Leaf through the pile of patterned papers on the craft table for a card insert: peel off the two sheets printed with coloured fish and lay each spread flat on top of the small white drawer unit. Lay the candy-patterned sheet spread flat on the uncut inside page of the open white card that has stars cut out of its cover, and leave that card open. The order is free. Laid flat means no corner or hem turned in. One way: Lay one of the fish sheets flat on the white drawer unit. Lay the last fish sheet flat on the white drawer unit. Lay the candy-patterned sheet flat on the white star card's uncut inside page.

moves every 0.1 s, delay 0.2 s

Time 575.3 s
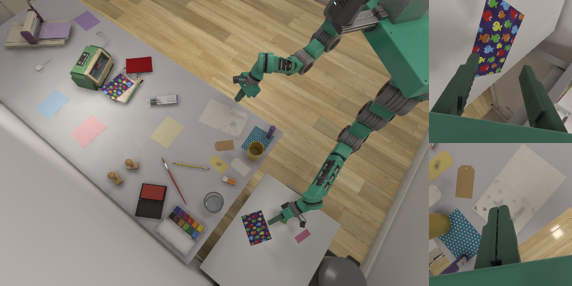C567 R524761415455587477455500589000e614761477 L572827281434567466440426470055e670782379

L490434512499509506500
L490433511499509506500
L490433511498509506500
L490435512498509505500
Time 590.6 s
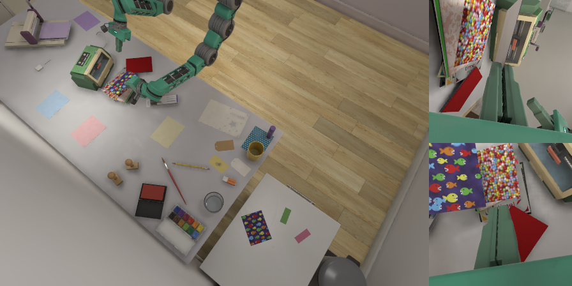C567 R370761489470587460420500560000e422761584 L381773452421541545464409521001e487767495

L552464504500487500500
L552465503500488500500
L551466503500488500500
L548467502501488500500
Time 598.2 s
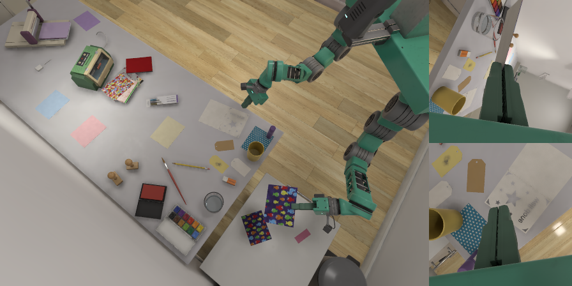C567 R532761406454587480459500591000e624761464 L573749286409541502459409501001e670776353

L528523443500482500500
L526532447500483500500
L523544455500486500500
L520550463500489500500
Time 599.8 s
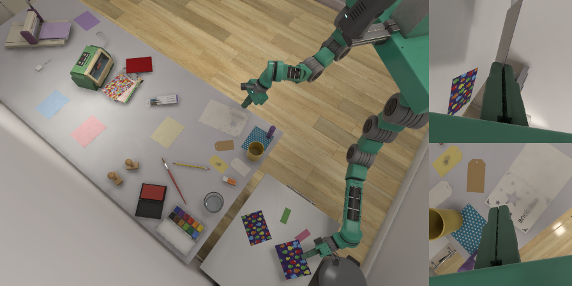C567 R532761406454587480459500591000e624761464 L598819239418541460463409482001e676782355

L505530493
L504523495
L502513497
hold
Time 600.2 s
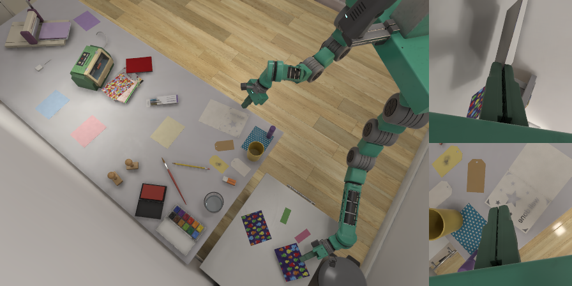C567 R532761406454587480459500591000e624761464 L601834235419540457464408482001e675781350

hold
L500500500
hold
L500500500501499500540
L500500500501499500540
L500500500500500500540
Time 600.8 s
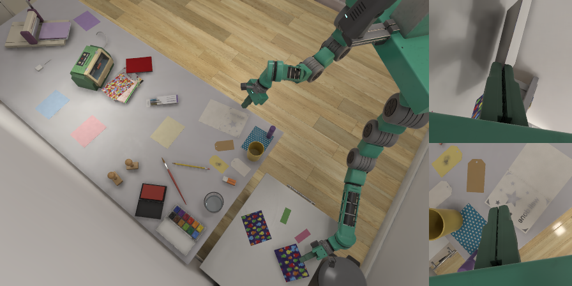C567 R532761406454587480459500591000e624760464 L601835235419541457464409481001e675781349

L500500500500500500540
L500500500500500500540
L500500500500500500539
hold
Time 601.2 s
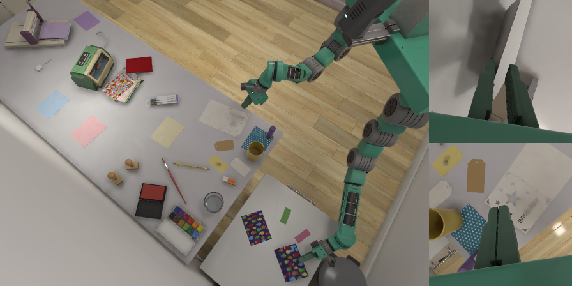C567 R532761406454587480459500591000e624760464 L601835235419541457464409481020e675781349

hold
hold
hold
hold
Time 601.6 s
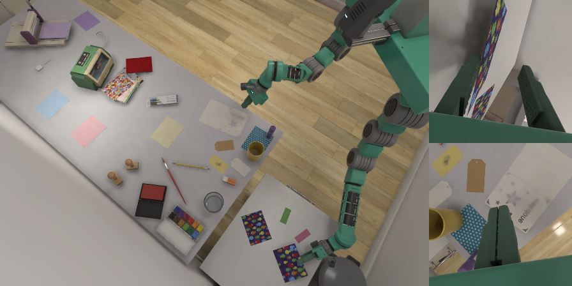C567 R532761406454587480459500591000e624760464 L601835235419541457464409481055e675781349

hold
L500501500
L500504500
L500506500
L500507500
L500506500
L500506500
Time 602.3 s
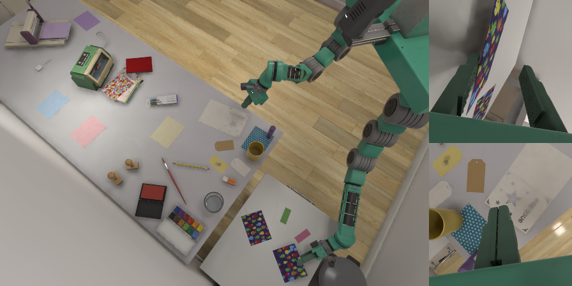C567 R532761406454587480459500591000e624761464 L601837235419541457464409481055e675781349

L498506500502500496500
L497506499506500490500
L496505498508500484500
L497506499510500481500
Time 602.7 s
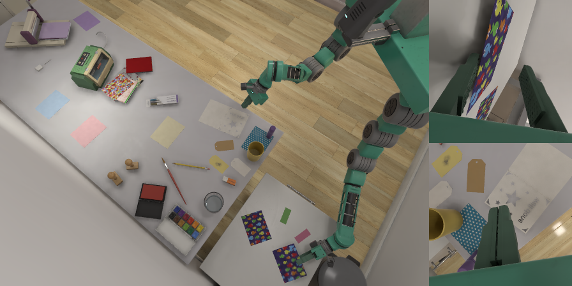C567 R532761406454587480459500591000e624760464 L601839235420542457463409480054e675781348

L505505503509500482500
L517503509507500486500
L525491513504500492500
L525470515501500498500e511508522
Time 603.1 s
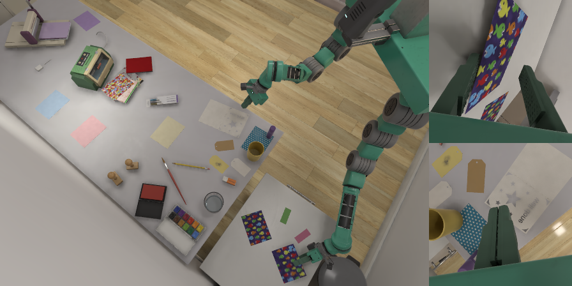C567 R532761406454587480459500591000e624761464 L600841234431563464445422471055e672779345

L517451514499502502500e510507522
L506439515498504505500e508504518
L495435516498506505500e504500511
L487434517498508506500e501498505
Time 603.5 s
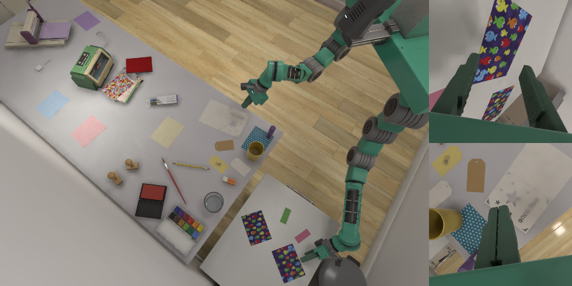C567 R532761406454587480459500591000e623761464 L609832240435568466440426469055e676781352

L483435518499509506500e499497500
L482435518499509506500e498496498
L482434518498509506500e497495495
L482434518498509506500e496495491
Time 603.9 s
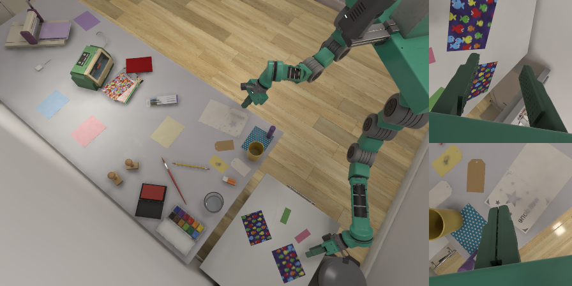C567 R532761406454587480459500591000e624761464 L606808246428563470443422475055e677781355

L482435518499509506500
L482435518499509505500
L482436518498509505500
L483438517498508505500
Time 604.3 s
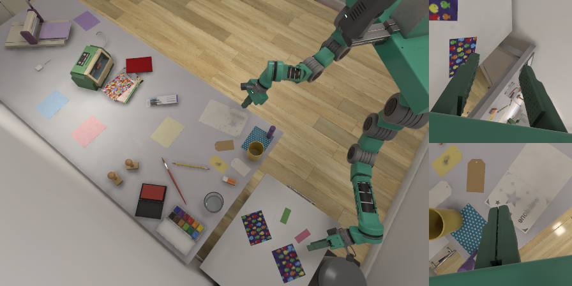C567 R532761406454587480459500591000e624761464 L600784253421557477446418483055e675779353

L485443516499508505500
L487448515499507505500
L490462511499505504500
L495480506500503502500
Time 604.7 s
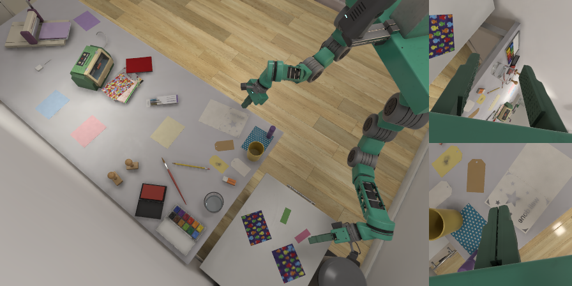C567 R532761406454587480459500591000e624761464 L593761259416551484450414490055e673775347

hold
hold
L500499500
hold
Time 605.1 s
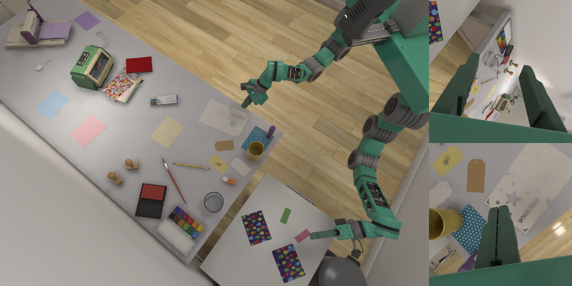C567 R532761406454587480459500591000e624761464 L591751262414549488452413493055e671773344

B501497501
B503493502
B506489504
B508484505
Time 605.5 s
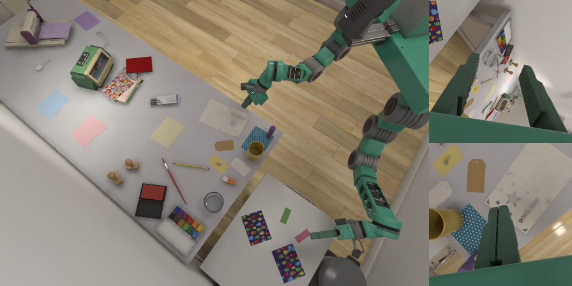C567 R532761406454587480459500591000e623761465 L591751262413549488452413493055e671773344

B510479507
B512474508
B514470510
B516466511
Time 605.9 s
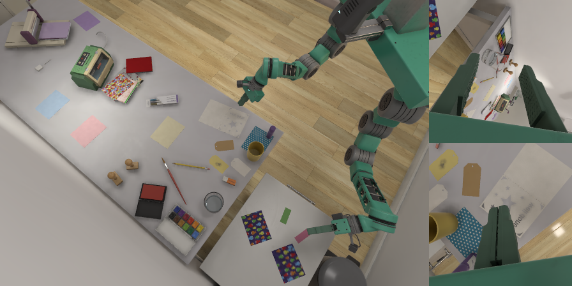C567 R526761411455587479457500590000e617761471 L588751268414549486452413492055e667773352

B518462513
B520458514
B522454515
B524450516
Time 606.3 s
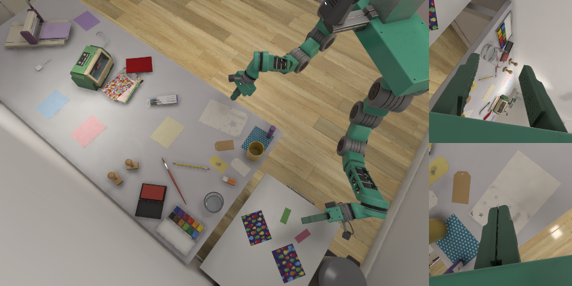C567 R518761418455587477455500589000e608761480 L584751277414549484452413491055e661773361

B526447517
B527444518
B528441519
B530439520
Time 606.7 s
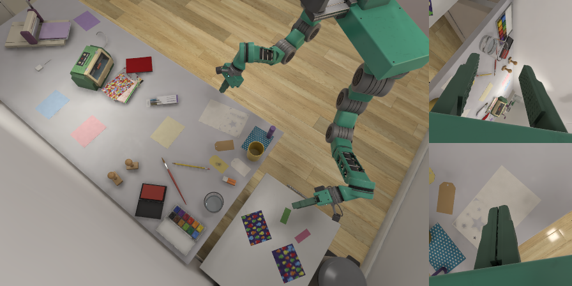C567 R504761429456587475451500587000e592761494 L577751291415549480453413488055e650773378

B531436521
B532435522
B533433522
B534432523
